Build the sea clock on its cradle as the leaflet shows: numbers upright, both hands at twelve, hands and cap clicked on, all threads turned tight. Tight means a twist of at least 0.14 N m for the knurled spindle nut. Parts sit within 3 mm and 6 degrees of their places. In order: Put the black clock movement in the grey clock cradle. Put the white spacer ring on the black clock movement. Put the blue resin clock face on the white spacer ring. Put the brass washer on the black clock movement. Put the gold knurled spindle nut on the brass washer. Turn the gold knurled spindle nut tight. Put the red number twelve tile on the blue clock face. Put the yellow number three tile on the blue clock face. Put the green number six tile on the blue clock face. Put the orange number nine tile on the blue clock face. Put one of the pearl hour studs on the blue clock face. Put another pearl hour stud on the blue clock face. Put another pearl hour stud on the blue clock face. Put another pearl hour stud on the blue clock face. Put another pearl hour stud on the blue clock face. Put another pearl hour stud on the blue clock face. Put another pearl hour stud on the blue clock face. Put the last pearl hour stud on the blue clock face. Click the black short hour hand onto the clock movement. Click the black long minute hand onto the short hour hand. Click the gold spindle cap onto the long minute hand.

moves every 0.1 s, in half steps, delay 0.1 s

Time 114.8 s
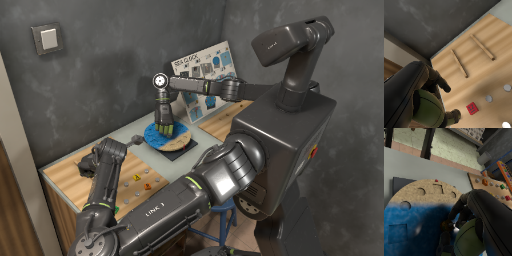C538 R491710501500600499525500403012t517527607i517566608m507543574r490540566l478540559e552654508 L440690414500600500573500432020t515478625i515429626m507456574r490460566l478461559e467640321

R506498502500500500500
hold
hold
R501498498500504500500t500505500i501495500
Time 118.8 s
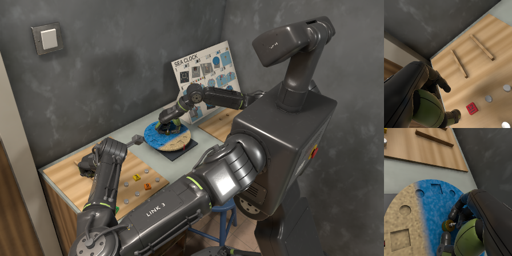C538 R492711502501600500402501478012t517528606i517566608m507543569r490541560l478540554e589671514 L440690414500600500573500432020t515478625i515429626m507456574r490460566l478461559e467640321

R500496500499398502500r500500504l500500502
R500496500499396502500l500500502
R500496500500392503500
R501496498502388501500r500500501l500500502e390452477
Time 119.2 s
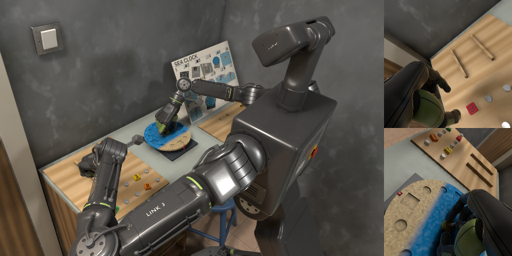C538 R491711502500600500444500417012t517528606i517566608m507543574r490540565l479539558e576664515 L440690414500600500573500432020t515478625i515429626m507456574r490460566l478461559e467640321

R501496498500386500500
R501496498500404500500
R503496500501448498500
hold
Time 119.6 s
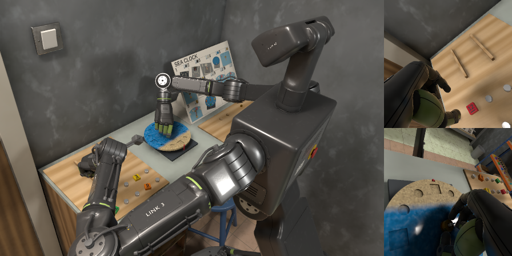C538 R491710501499600499520499402012t517528606i517566608m507543574r490540566l479539559e554655508 L440690414500600500573500432020t515478625i515429626m507456574r490460566l478461559e467640321

R506498502t501500500
hold
Rt501505500i501495500
R501500498500504500500t500505500
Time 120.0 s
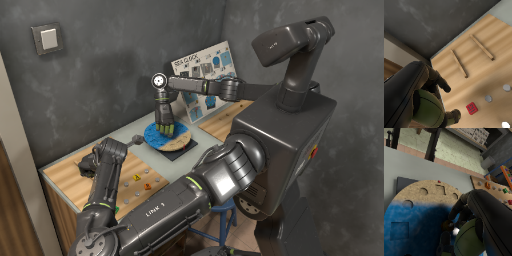C538 R491710502500600500526500404012t517528606i517566608m507543574r490540566l479539560e552654507 L440690414500600500573500432020t515478625i515429626m507456574r490460566l478461559e467640321

R501500498500508500500
R503498500500510500500t500499500i500500499
R504498501500516500500t500501499i500498499m500500499r500500499l500500499
R504498501500526500500t500504498i500495498m500500497r500500497l501500497
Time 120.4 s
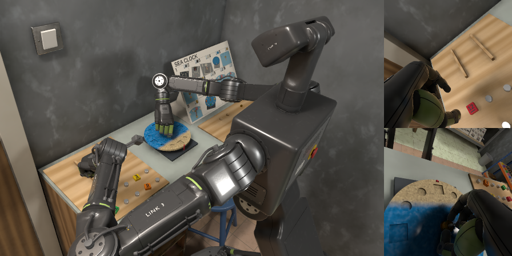C538 R491710502500600500522500402007t518531607i518562608m507543574r490540566l479539560e553655508 L440690414500600500573500432020t515478625i515429626m507456574r490460566l478461559e467640321

R504498501500546500500t501505497e544514526
R502498501500574503500t501505498i501493498m500500497r500500497l501501497
R503498503500596503500t501506498m500500497r500500497l501501497
R505498504499606502500m500500497
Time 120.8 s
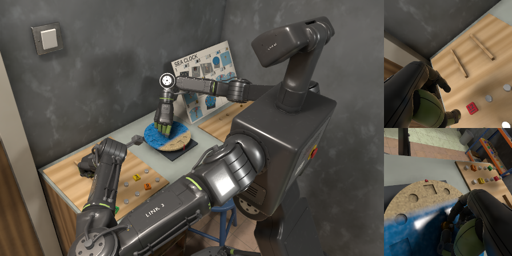C538 R491710502500600500487500401006t518531606i518562607m507543571r490540563l479539556e563659513 L440690414500600500573500432020t515478625i515429626m507456574r490460566l478461559e467640321

R505500504498608499500m500500497r500500497l500500498
R504500501498606499500m500500497r500500497l500500498
R503500500499602502500e566550482
R503500500500602503500m500500497r499501498l500501498e546576453
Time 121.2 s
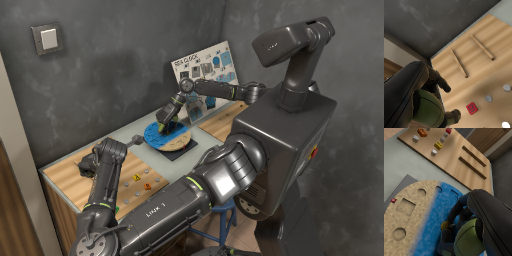C538 R491710502501600500420501440006t517531607i518562608m507543567r491540559l479540553e583665517 L440690414500600500573500432020t515478625i515429626m507456574r490460566l478461559e467640321

R504500501500604500500e526570449
R504500501500606500500
R504500501500608500500m500501499r500501499l500501499
R504500501500608500500
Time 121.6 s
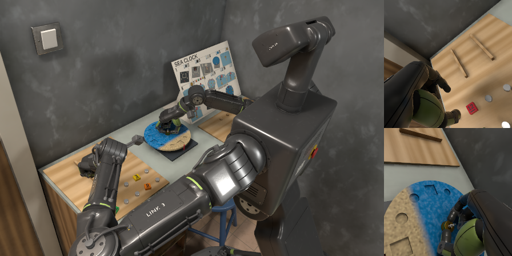C538 R492710502500600499400500502006t518531607i518562608m507543564r490541557l479541552e589678508 L440690414500600500573500432020t515478625i515429626m507456574r490460566l478461559e467640321

R503500500501608498500
R503500500501608498500m500501499r500501499
R504500498501598498500e426514442
R504500498501560498500
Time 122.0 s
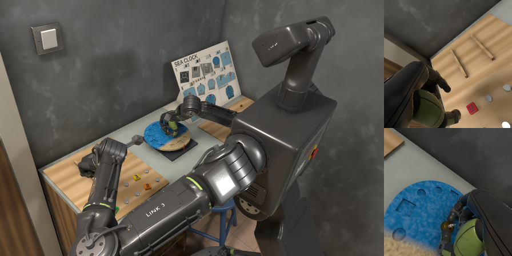C538 R492710502499600499440500580007t518531607i518562608m507545563r490542556l478542551e579687494 L440690414500600500573500432020t515478625i515429626m507456574r490460566l478461559e467640321

R503500500501522498500
hold
Rt501505498i501494497r500501500
R506500499500498497500t501503498i501496498
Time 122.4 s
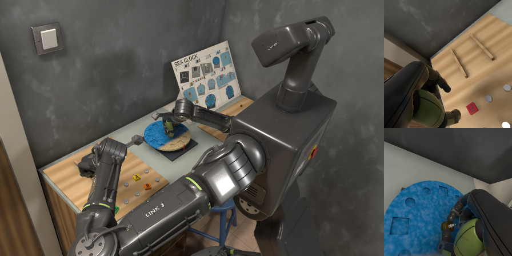C538 R492710502499600500464500593007t518531607i518562608m507545562r490542556l478542551e573688490 L440690414500600500573500432020t515478625i515429626m507456574r490460566l478461559e467640321

R506500499500490497500t500501499i500499499r499500500
R504500501500476500500t500499500i500501500r500499500
R502498501500438500500t499496500i499503500e547488544
R503498503500404500500t499495501i499504500
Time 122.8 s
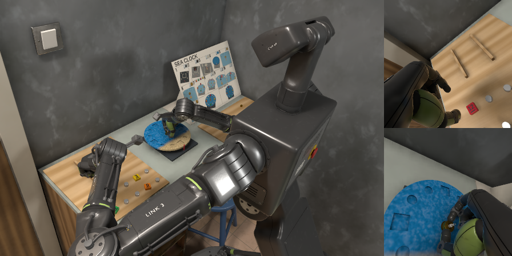C538 R492710502500600500456500590007t518531606i518562608m507545562r490542556l478542551e575687492 L440690414500600500573500432020t515478625i515429626m507456574r490460566l478461559e467640321

R503498503499390502500t499497500i500503500
R502496501499388502500i500502500m500499504r500500503l500499503
R500494500500390503500t500501500m500498507r500499504
R500496500500394503500t500501500m500498508r500499507l500498506
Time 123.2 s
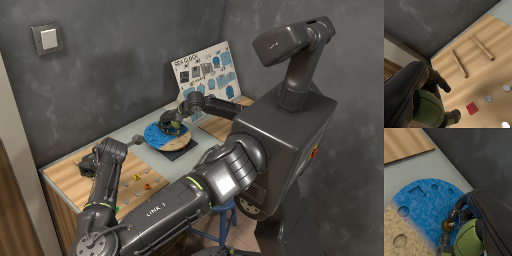C538 R492711502502600500406501534013t517527607i517566608m507545563r490542557l478541551e587680505 L441690415500600500573500432020t515478625i515429626m507456574r490460566l478461559e467640321

R500496500497398503500m499500506
R499494502497402503500m499500505r500499504l500500503
R500494503499400502500r500500502l501500502
R500496500499394502500m500500502r500500502
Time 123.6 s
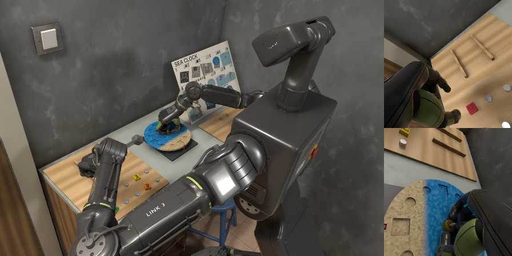C538 R492711502501600501409501459012t517528607i517567608m506543572r490541564l478539557e587671514 L440690414500600500573500432020t515478625i515429626m507456574r490460566l478461559e467640321

R498496499499392502500
R500496497500388500500l500500501
R500496497500386500500e390444477
R501498498500386500500
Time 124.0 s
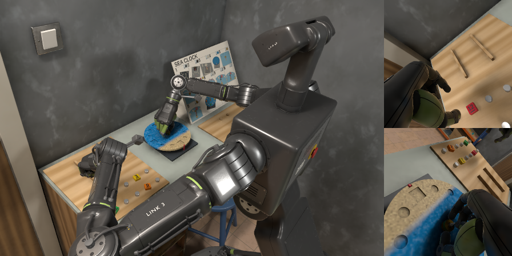C538 R491710502500600500466500406012t517528607i517567608m506543574r490540566l479539559e569663513 L440690415500600500573500432020t515478625i515429626m507456574r490460566l478461559e467640321

R503496500502412501500
R503494500500458500500
R504498501501490498500
hold
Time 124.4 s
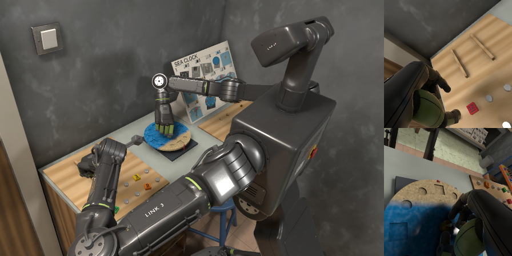C538 R491710501500600499526499403012t517528607i517567608m506543574r490541566l479539559e552655507 L440690414500600500573500432020t515478625i515429626m507456574r490460566l478461559e467640321

hold
hold
R503498500500502500500t500505500i500495500
R503498500500506500500
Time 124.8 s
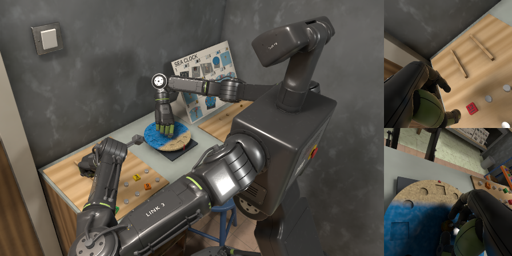C538 R491710502500600500526500404012t517528607i517567608m506543574r490541566l479539559e552655507 L440690415500600500573500432020t515478625i515429626m507456574r490460566l478461559e467640321

R504498501502510501500i500495500
R504498501502514501500t500499499i500499499
R503498503500524500500t500500499i500497498
R502498501499538502500t501502498i501495497m500500497r500500497l500500498
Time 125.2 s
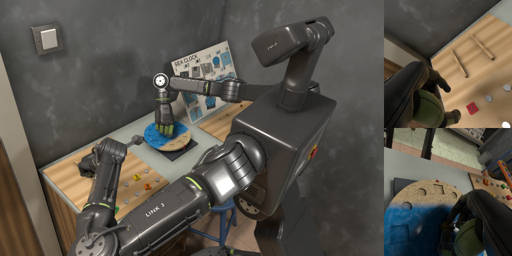C538 R491710502500600500521500402007t517531607i518563609m506543574r490541566l479539559e554656508 L440690414500600500573500432020t515478625i515429626m507456574r490460566l478461559e467640321

R504498501499566502500t501504498i501494497l501500497
R504498501500592500500m500500497e589532534
R506498502500604500500t501505498i501494498m500500497r500500497l501501498
R506498502499606502500m500500497l500500498
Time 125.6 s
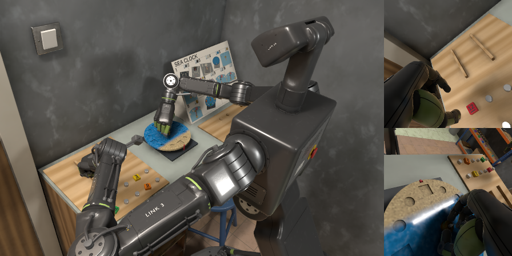C538 R491710502500600500482500402006t517531606i518561607m506543571r490540563l479539557e567661513 L440690414500600500573500432020t515478625i515429626m507456574r490460566l478461559e467640321

R506498502499606502500m500500497r500500497l500500498
R506498499499602502500i501493497m500500497r500500497l500500498e570538493
R506500499499600502500m500500497l500501498e552550475
R504500501499600502500m500500497r499501497l500501498
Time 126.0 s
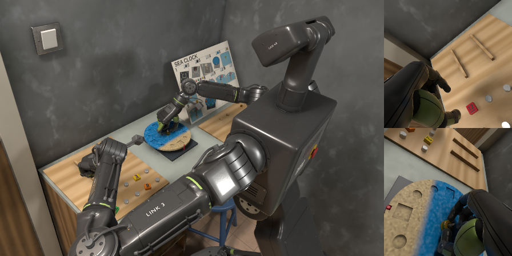C538 R491710502500600500413501451005t518532606i518562608m506543567r491540560l479540554e585668516 L440690414500600500573500432020t515478625i515429626m507456574r490460566l478461559e467640321

R504500498500602500500
R504500498500604500500m500501498l500501498
R503500500500606500500
R503500500501608498500m500501499r500501499
